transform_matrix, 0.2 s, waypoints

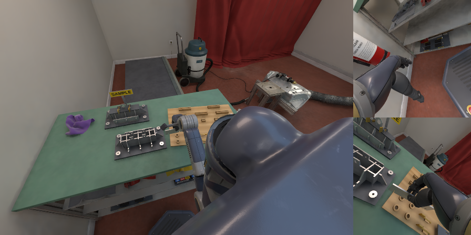R 419 -380 994, 9 -1 -100, 86 -50 8, 0, tips 15 39 124, 24 52 125, 5 53 125, -10 43 56, -22 42 51. L 91 271 616, 0 0 -100, -100 0 0, 96, tips 15 12 123, 21 -106 124, 4 -106 125, -13 -107 122, -28 -104 102. Base. Head -45 48. Camera 87 -56 1605, 48 -47 -74, -70 -71 0
right matrix: 0.502 0.860 0.088 0.419 0.864 -0.503 -0.014 -0.380 0.032 0.083 -0.996 0.994; gripper: 0.000; thumb: 0.015 0.039 0.124; index: 0.024 0.052 0.125; middle: 0.005 0.053 0.125; ring: -0.010 0.043 0.056; little: -0.022 0.042 0.051
left matrix: 0.001 -1.000 0.000 0.091 -1.000 -0.001 -0.001 0.271 0.001 0.000 -1.000 0.616; gripper: 0.096; thumb: 0.015 0.012 0.123; index: 0.021 -0.106 0.124; middle: 0.004 -0.106 0.125; ring: -0.013 -0.107 0.122; little: -0.028 -0.104 0.102
base: 0.000 0.000 0.000
head: -0.781 0.836

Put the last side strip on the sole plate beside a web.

right matrix: 0.488 0.869 0.085 0.442 0.873 -0.488 -0.016 -0.335 0.028 0.081 -0.996 0.995; thumb: 0.018 0.062 0.113; index: 0.021 0.041 0.120; middle: 0.005 0.041 0.119
left matrix: 0.000 -1.000 0.000 0.091 -1.000 0.000 -0.001 0.271 0.001 0.000 -1.000 0.616
